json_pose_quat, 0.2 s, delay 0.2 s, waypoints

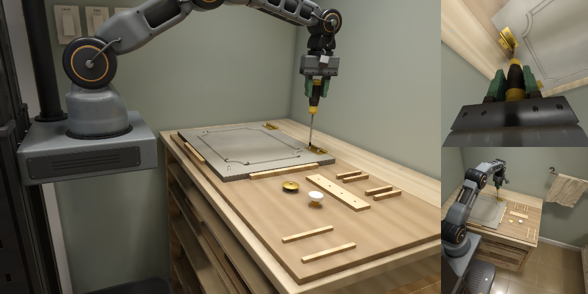R 655 -64 204, 0 0 -100, -93 36 0, 32. Base. Camera 50 -822 362, 35 87 -33, 93 -37 1
{"arm": {"position": [0.655, -0.064, 0.204], "rotation": [0.001, 0.564, -0.826, -0.002], "gripper": 0.032}, "base": [0.000, 0.000, 0.000]}

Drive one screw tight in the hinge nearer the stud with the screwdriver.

{"arm": {"position": [0.657, -0.064, 0.200], "rotation": [0.003, 0.133, -0.991, -0.003], "gripper": 0.001}, "base": [0.000, 0.000, 0.001]}
